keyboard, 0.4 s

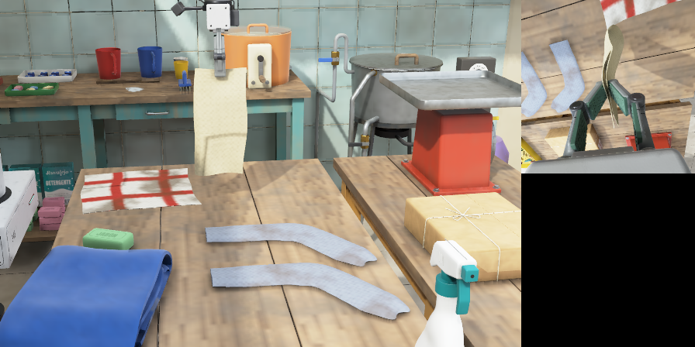R -96 302 1572, 1 100 -7, -6 7 100, 3. Base. Camera 625, 0 33 94, 100 0 0

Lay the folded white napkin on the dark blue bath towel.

> a49 r7 s83 i2 e2 x3
